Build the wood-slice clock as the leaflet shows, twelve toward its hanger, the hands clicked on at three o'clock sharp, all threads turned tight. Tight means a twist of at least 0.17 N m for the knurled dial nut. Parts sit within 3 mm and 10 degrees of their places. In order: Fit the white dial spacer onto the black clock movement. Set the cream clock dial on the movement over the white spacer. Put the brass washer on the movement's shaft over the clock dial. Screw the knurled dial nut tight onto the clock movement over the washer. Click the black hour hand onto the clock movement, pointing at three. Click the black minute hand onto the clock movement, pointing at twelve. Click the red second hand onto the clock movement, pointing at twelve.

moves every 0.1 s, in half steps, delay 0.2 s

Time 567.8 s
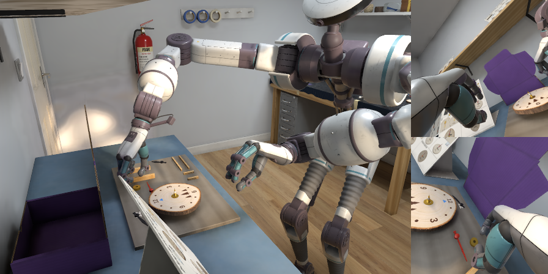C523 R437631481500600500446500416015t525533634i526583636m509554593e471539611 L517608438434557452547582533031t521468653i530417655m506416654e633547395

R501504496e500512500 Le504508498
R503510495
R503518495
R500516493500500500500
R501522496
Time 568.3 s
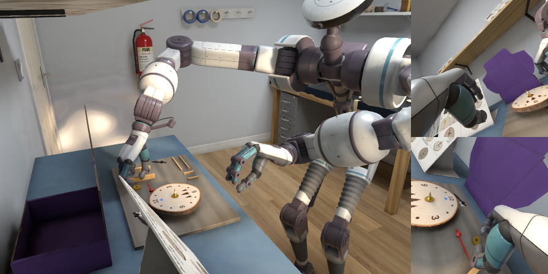C523 R437633480499600500446500416015t525533634i526583636m509554593e471541611 L517609438434557452547582533031t521468653i530417655m506416654e633549395

R499518497
R501514498
R500508500
R500502500
hold
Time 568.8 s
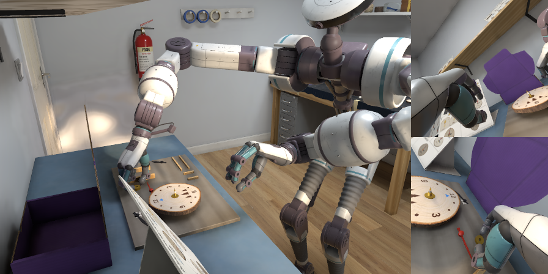C523 R437637479500600500446500416015t525533634i526583636m509554593e470543609 L517609438434557452547582533031t521468653i530417655m506416654e633548395

Rt500502500i500498500
Rt500505500i501494500
hold
Ri501494500
Ri500494500
Rt500502500i500497500
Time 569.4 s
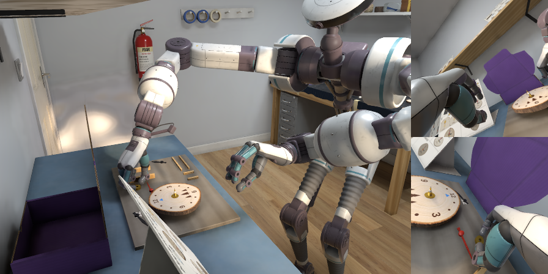C523 R437637479500600500446500416008t525537634i527577636m509554593e470543609 L517609438434557452547582533031t521468653i530417655m506416654e633548395

Rt500500498i500498498m500500499
Rt500504497i501496497m500500496
R500502500t500507496i501493496
Rt501507497m500500496
Rt501509497i502491497m500500496
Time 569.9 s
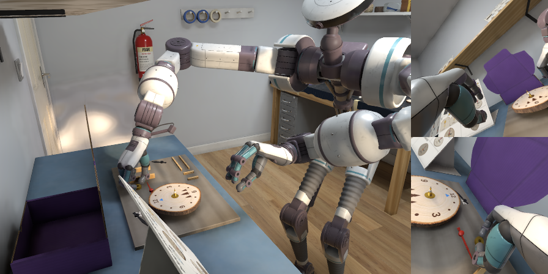C523 R437637479500600500446500416007t524537633i527574635m509554590e470543609 L517609438434557452547582533031t521468653i530417655m506416654e633548395

Rm500500496
Rm500500496
Ri501492496m500500496
R500498500
R500496500m500500496
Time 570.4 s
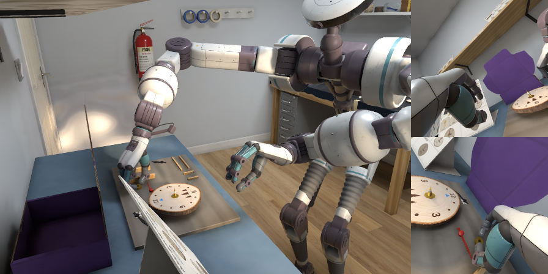C523 R437637479500600500446500416007t524537634i528574636m509554584e470543609 L517609438434557452547582533031t521468653i530417655m506416654e633548395

R501490498500498500500
R505482496500494500500
R516470487500484500500m500501499
R530462477500470500500e501480491
R544454467500452500500e500480483 Le500498500
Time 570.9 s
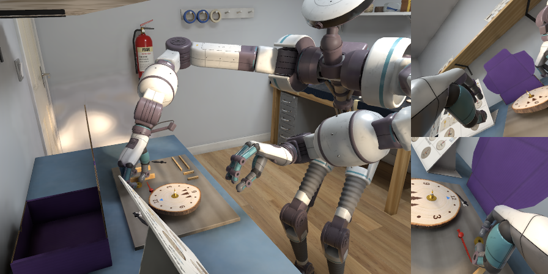C523 R438634479500600500449500414007t524537634i527574636m509554579e470543609 L517609438434557452547582533031t521468653i530417655m506416654e633548395

R552450458500440500500e497498479
R560456451501434498500e492538473 Le500504500
R564464449501430498500e490568462
R566474445501424498500e490572443
R572488443501418498500
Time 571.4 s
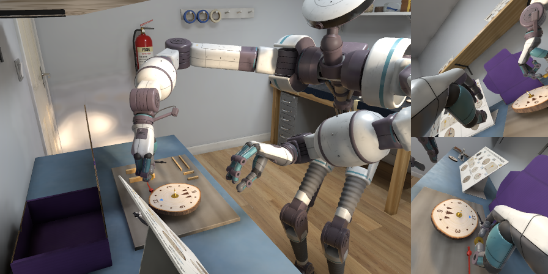C523 R450623469499600500491500400007t524537634i527574636m509555579e469543605 L518609438434557452547582533031t521468653i530417655m506416654e633549395

R574496441501420498500
R564500449499432497500
R546506464501450498500
R525510481501472498500
R512508493501488498500e501502477
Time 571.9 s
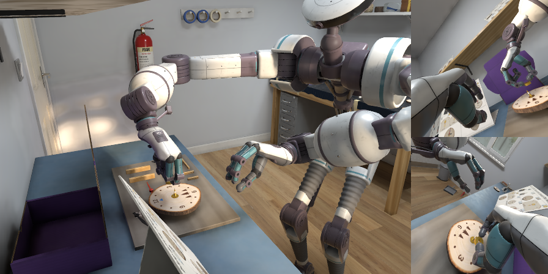C523 R469620454499600499562500421007t524537634i527574636m509555579e468556585 L517609437434557452547582533031t521468653i530417655m506416654e633548395

R503506499
hold
R500504500
hold
hold
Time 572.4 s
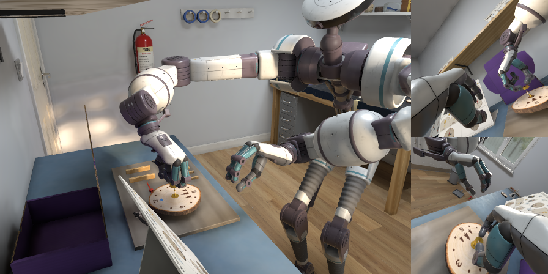C523 R472621452500600500568500427007t524537634i527574636m509555579e468558579 L517609438434557452547582533031t521468653i530417655m506416654e633548395

hold
R501500498
R504502498
R505506496
R505510496
R502518497
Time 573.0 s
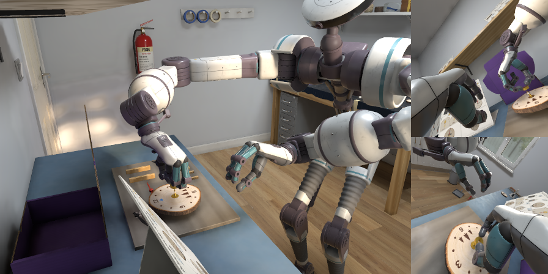C523 R472622452500600500568500427007t524537634i527574636m509555579e468558578 L517609438434557452547582533031t521468653i530417655m506416654e633548395

R501524498
R500522500
R500516500
R500510500
R500512500
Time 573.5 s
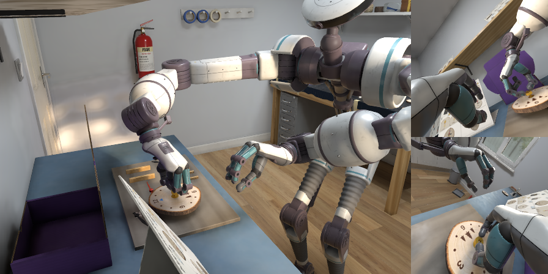C523 R473626451500600500568500427007t524537634i527574636m509555579e469561577 L517609438434557452547582533031t521468653i530417655m506416654e633548395

R500514500
R500514500500502500500
R500512500500520500500e498490518
R499512502501540498500e496482534
R499512502501554498500e496478541
